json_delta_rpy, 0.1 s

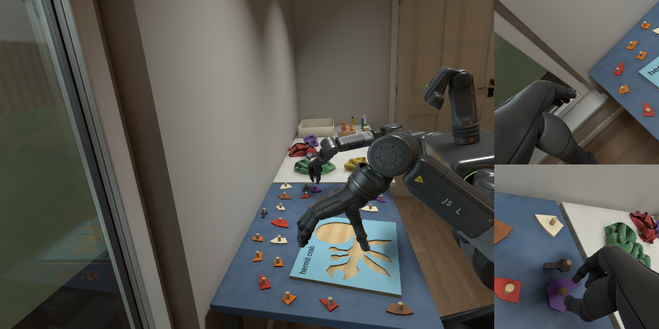R 527 -479 56, 0 0 -100, 64 -77 0, 11, tips 15 28 124, 15 65 126, 6 43 74, -10 40 66, -21 39 60. L 420 419 282, 0 0 -100, -98 19 0, 96, tips 15 12 123, 21 -106 124, 4 -106 125, -13 -107 122, -28 -104 102. Base. Camera 407 981 639, 29 -91 -30, -96 -27 -11

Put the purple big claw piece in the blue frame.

{"right": {"position": {"x": 0.4, "y": -0.6, "z": -2.5}, "grip": 0.11}}
